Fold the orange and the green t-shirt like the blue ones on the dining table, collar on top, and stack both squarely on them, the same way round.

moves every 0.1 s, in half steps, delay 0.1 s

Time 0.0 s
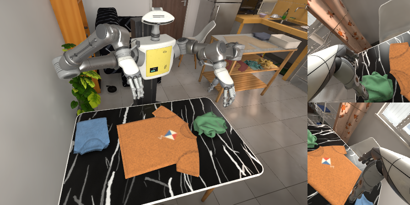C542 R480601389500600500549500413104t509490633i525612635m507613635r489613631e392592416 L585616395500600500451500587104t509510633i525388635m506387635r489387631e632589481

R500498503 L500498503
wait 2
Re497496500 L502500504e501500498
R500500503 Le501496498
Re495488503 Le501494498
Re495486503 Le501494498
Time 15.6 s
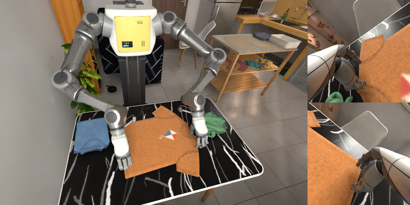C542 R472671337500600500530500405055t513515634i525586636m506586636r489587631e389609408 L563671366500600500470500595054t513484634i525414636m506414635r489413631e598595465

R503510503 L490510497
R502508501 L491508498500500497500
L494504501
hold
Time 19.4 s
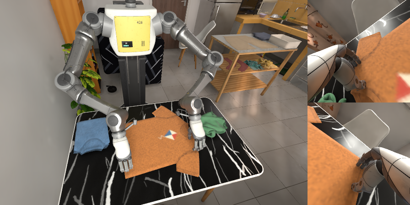C542 R473677337500600500530500405055t513515634i525586635m506586635r489587631e391612410 L561677365501600499470501595054t513484634i524414635m506414635r489413631e594600464

R499504502t501505500i500495500m500496500r500495500 Lt501495500i500505500m500505500r500505500
Rm500496500r500495500 Lm500505500r500505500
Rt501505500i500495500m500496500r500495500 Lt501496500i500505500m500505500r500505500
Ri500495500m500496500r500495500 Lt501496500i500505500m500505500r500505500
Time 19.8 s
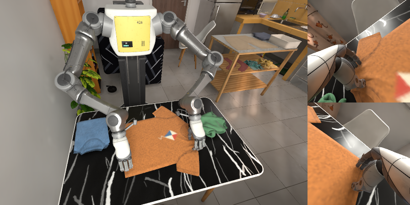C542 R473677337500600500530500405049t513518634i525583635m506583635r489582631e391612410 L561677365501600499470501595047t513481634i524417635m506418635r489418631e594600464

R499502502t501505500m500496500r500495500 Li500505500m500505500r500505500
Rt501505500i500496500m500496500r500495500 Lt501497500i500505500m500505500r500505500
Rt501505500i500496500m500496500r500495500 Lt501497500i500505500m500505500r500505500
Rt501505500i500496500m500496500r500495500 Lt501496500i500505500m500505500r500505500
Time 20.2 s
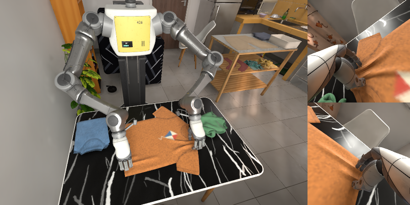C542 R473677337500600500530500405040t514522634i525578635m506577635r489575631e391612410 L561677365501600499470501595038t514478634i524423635m506425635r489425631e594600464

Rt501505500i500496500m500496501r500495500 Li500505500m500505500r500505500
R499504502t501506500i500496500m500496501r500495500 Lt501496500i500505500m500505500r500505500
Rt501506500i500495500m500495500r500495500 Lt501496500i500505500m500505500r500505500
Rt501506500i500495500m500495500r500495500 Lt501496500i500505500m500505500r500505500
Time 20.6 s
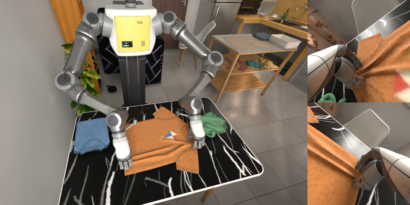C542 R473677337500600500530500405032t514525635i525574635m506573636r489569631e391612410 L561677365501600499470501595029t514475634i524428635m506430635r489431631e594600464

Rt501506500i500495500m500495500r500495500 Lt501496500i500505500m500505500r500505500
R499502502t501506500i500495500m500495500r500495500 L499506502t501496500i500505500m500505500r500505500
Rt501507500i500495500m500495500r500495500 Lt501496500i500505500m500505500r500505500
R499504502t501507500i500495500m500495500r500495500 L499504504t501495500i500505500m500505500r500505500
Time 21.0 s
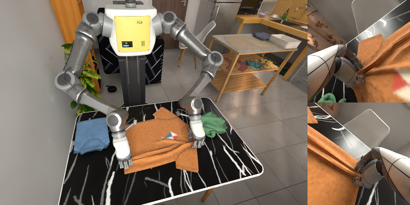C542 R473677337500600500530500405018t515532635i525567635m506565635r489562631e391612410 L561677364501600499470501595018t515470634i524435635m507437635r489438631e594600464

Rt501507500i500495500m500495500r500495500 L499504504t501495500i500505500m500505500r500505500
Rt501508499i500494500m500495500r500495500 Lt501495500i500505500m500505500r500505500
R499504502t501508499i500494500m500494500r500494500 Lt501495500i500505500m500505500r500506500
Rt501508499i500494499m500494499 Lt501495500i500505500m500505500r500505500
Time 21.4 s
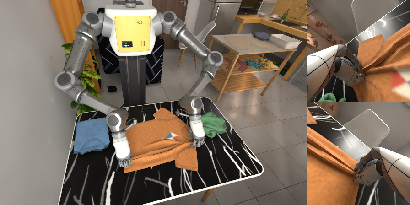C542 R473677337500600500530500405006t516538635i525560636m506559636r489555632e391612410 L561677365501600500470501595007t516466634i525441636m507443635r489445632e594600464

Ri500493499m500494499 Lt501494500i500506500m500505500
Rt500502499i500494499m500494499 Lt501493500i500506499m500505500
Ri499494499m500498499 Lt501488497i499506498m499504498
Rt502515496i498494498m500496498 Lt504469488i496516493m499510495
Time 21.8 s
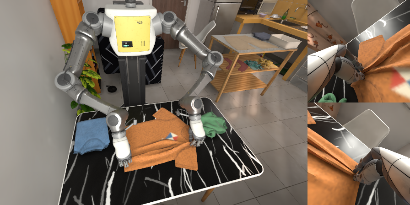C542 R473676337500600500530500405002t516538636i526556636m507556636r489552632e391612410 L561676365501600500470501595002t516465636i525446636m507446637r489449632e594600464

R497502503t504532487i496486493m499492495 Lt506454477i493524488m498515492
Rt507546476i494478488m499487493 L500504503t507451473i493526486m498517491
R499504502t507548472i493475486m499485491 Lt507452473
Rt507547473 L499504502t507451473
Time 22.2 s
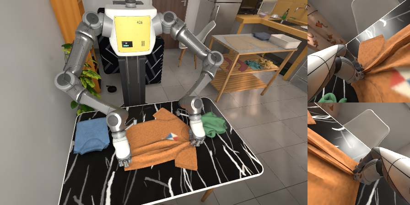C542 R473676337500600500530500405000t517541635i526555636m508557636r489552632e391612410 L561676365501600500470500595000t516463635i525447635m508446636r489449632e594599464

Rt507547473 Lt507451473i492526486
R499504502t507546473m504487493r500501500 Lt507451473
Rt507546473 Lt507451473
Rt507545473 Lt507451473
Rt507545473 Lt507451473
Rt507545473 Lt507451473
Rt507545473 Lt507451473
Rt507545473 Lt507451473
Rt507545473 Lt507451473
Rt507545473 Lt507451473
Rt507545473 Lt507451473
Rt507545473 Lt507451473
Rt507545473 Lt507451473
Rt507545473 Lt507451473
Rt507545473 Lt507451473
Rt507545473 Lt507451473
R499502502t507545473 Lt507451473
Rt507545473 Lt507451473
R499504502t507545473 Lt507450473
Rt507545473 Lt507450473
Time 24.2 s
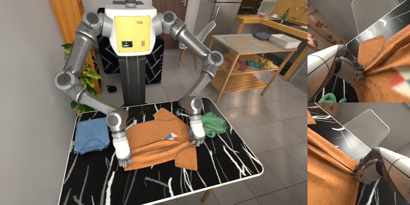C542 R473677337500600500530500405000t517542635i526556636m502555635r489549630e391612410 L561676365501600500470500595000t516463635i525448635m508446637r489449632e594599464

Rt507545473 Lt507450473
Rt507545473 Lt507450473
Rt507545473 Lt507450473
Rt507545473 Lt507450473
Rt507545473 Lt507450473
Rt507545473 Lt507450472
R499496502t507545473 L499496502t507450472
R499484502t507545473 L499484502500500503500t507450472
R499472502t507545473 L500472503t507450472
R497466503500498500500t507545473 L499466504t507450472
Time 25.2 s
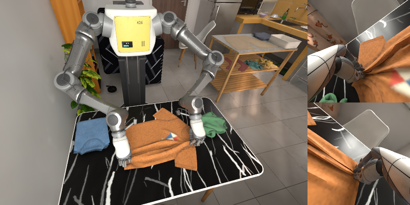C542 R473675337500600500530500405000t517543634i526556636m502554635r489549630e390611410 L560675365500600500470500595000t516462635i526447635m508446637r489449632e595599464

R498466506t506545473 L496464507t507451472
R498466506t506545473 L496466507t507451472
R498466506t506545473 L498468506t507451473
R498468506t506545473 L498468506t507451473
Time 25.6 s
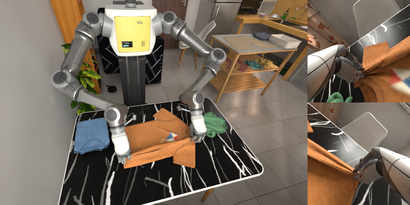C542 R472668338500600500531500405000t517543634i526556636m502554635r489549630e388609408 L560667366499600500470500595000t516462635i526447635m508446637r489449632e597595465

R498468509t506545473 L496468507t507451473
R498468509t506545473 L498468509t507451473e507476495
R496468507t506545473 L496468507t507451473e507478498
R495468506t506545473 L496468507t507451473e506484499
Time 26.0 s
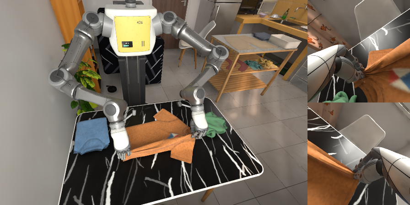C542 R472661339500600500531500405000t517543634i526556636m502554635r489549630e386606408 L560661367500600500470500595000t516462635i526447635m508446637r489449632e600591465

R496468507t506545473 L498468506t507451473e506484499
R496468507t506545473 L498466506t507451473
R496468507t506545473 L496468507t507451473
R496468507t506545473e499478489 L496468507t507451473
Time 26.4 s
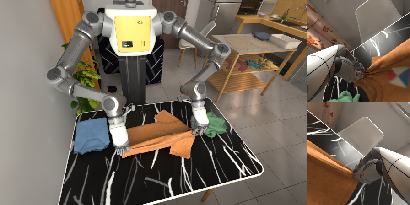C542 R471654340500600500531500405000t517543634i526556636m502554635r489549630e384603407 L559654368499600500470500595000t516462635i526447635m508446637r489449632e601587466

R499468507t506545473 L496466507t507451473
R498468506t506545473 L496466507t507451473
R498474506t506545473 L498476506t507451473
Rt506545473 L499488504t507451473
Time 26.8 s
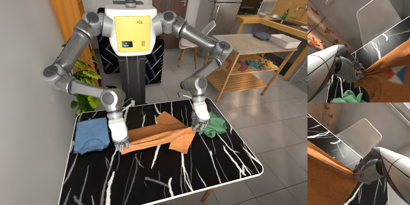C542 R471648341500600500531500405000t517543634i526556636m502554635r489549630e382599405 L559648369499600500470500595000t516462635i526447635m508446637r489449632e603584467

Rt506545473 Lt507451473
R499498502t506545473 Lt507451473
Rt506545473 L499498502t507451473
Rt506545473 Lt507451473
Rt506545473 Lt507451473
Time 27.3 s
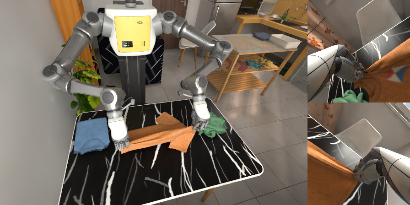C542 R471647341500600500531500405000t517543634i526556636m502554635r489549630e382599405 L559647369499600500470500595000t516462635i526447635m508446637r489449632e603583467

Rt506545473 Lt507451473
Rt506545473 Lt507451473
R499494502t506545473 L500494500t507451473
R500476497500502500500t506545473 L499476494t507451473
R499454492t506545473 L502454488t507451473
R500444487500502500500t506545473 L503444484498502499500t507451473
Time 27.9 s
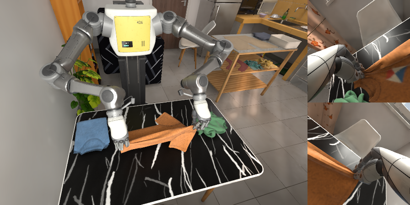C542 R471644341500600500530500405000t517543634i526556636m502554635r489549630e382598404 L559644368499600500470500595000t516462635i526447635m508446637r489449632e603582466

R500444487t506545473 L504444483t507451473e497466482
R500446487500502503500t506545473 L504444483500502500500t507451473
R500444487t506545473 L503444484500502500500t507451473
R499444489500504500500t506545473 L503444484500502500500t507451473
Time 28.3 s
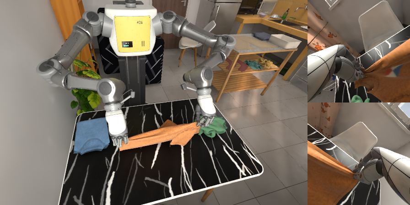C542 R472632337499600500529500404000t517543634i526556636m502554635r489549630e384592401 L560632364500600500471500596000t516462635i526447635m508446637r489449632e603575464

R499442489t506545473 L503444484500502500500t507451473
R499444489500502500500t506545473e511464486 L503444484t507451473
R500444487500502500500t506545473 L503444484501502498500t507451473
R500446487500502500500t506545473 L504444483t507451473
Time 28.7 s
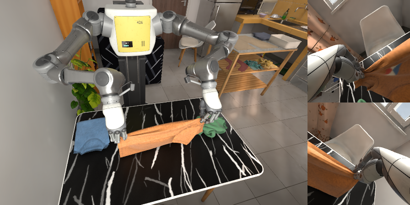C542 R472621334500600500527500404000t517543634i526556636m502554635r489549630e385585399 L561621360500600500472500596000t516462635i526447635m508446637r489449632e603569462

R501446486500502500500t506545473 L504448480498502499500t507451473
R503452477t506545473 L506454471498502499500t507451473
R505460468500502500500t506545473 L508460462500502500500t507451473e478480469
R508464462t506545473 L507464459500502500500t507451473e477476468
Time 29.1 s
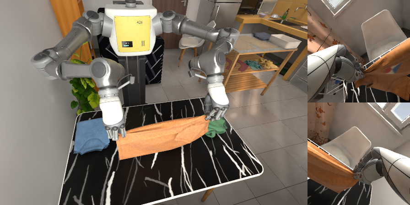C542 R473610330500600501526501403000t517543634i526556636m502554635r489549630e388578397 L562610354500600500474500596000t516462635i526447635m508445637r489449632e601563458

R508466462t506545473 L507464457t507451473e474482466
R506464464499502502500t506545473 L509462458498502499500t507451473
R505462465t506545473e532468493 L507460459t507451473
R505462465498502499500t506545473 L507462459t507451473
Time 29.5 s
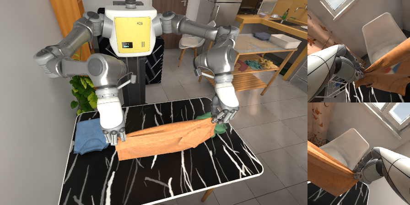C542 R474603321499600501525501403000t517543634i526556636m502554635r489549630e394573394 L564603345500600501475499597000t516462635i526447635m508445637r489449632e596558452

R506464464498502499500t506545473 L507464459497502500500t507451473
R506466464t506545473 L509466458t507451473
R506462464t506545473 L509462458t507451473
R508464465497502500500t506545473 L509462461t507451473
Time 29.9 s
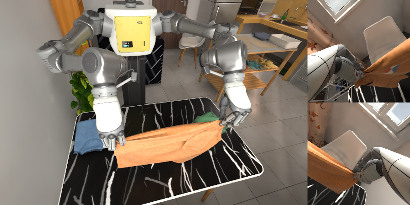C542 R476595312499600501524501403000t517543634i526556636m502554635r489549630e401566392 L566596335500600500476500597000t516462635i526447635m508445637r489449632e590555446

R505466468t506545473 L506466464498502499500t507451473
R504478483t506545473 L502478478t507451473
Rt506545473 Lt507451473
R497496503t506545473 L500496503t507451473
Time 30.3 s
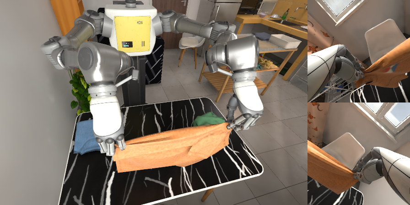C542 R477590306499600500523500403000t517543634i526556636m502554635r489549630e408561392 L568590328500600500477500597000t516462635i526447635m508445637r489449632e583552440

Rt506545473 Lt507451473
Rt506545473 Lt507451473
Rt506545473 Lt507451473
Rt506545473 Lt507451473
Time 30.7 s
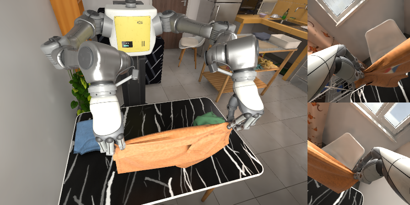C542 R477590307499600500523500403000t517543634i526556636m502554635r489549630e408561392 L568590328500600500477500597000t516462635i526447635m508445637r489449632e583552440

Rt506545473 Lt507451473
Rt506545473 Lt507451473
Rt506545473 Lt507451473
Rt506545473 Lt507451473
